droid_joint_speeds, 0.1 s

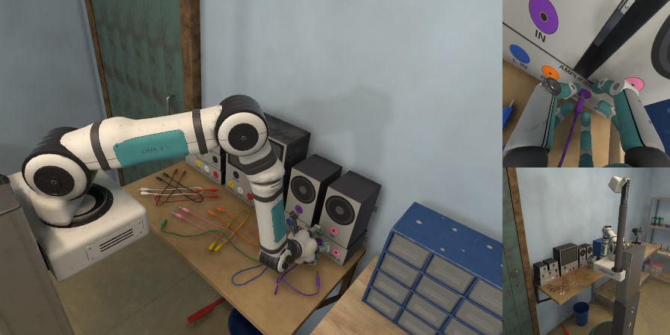R joints 39 70 99 -43 -57 116, 645 -289 67, 91 0 -43, -13 -95 -28, 42, tips 0 -28 147, 27 -9 147, 16 23 147, -19 24 146, -29 -9 146. Torso joints 894. Base. Camera -96 -623 853, 63 55 -55, 69 -72 7

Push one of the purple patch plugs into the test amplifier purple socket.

[0.01, 0.02, 0.00, -0.01, -0.01, -0.01, 0.74, 0.000, 0.000, 0.000, 0.000, 0.000, 0.000, 0.000, 0.000, 0.000, 0.000, 0.000, 0.000, 0.000, 0.000, 0.000, 0.000, 0.000, 0.000, 0.00]
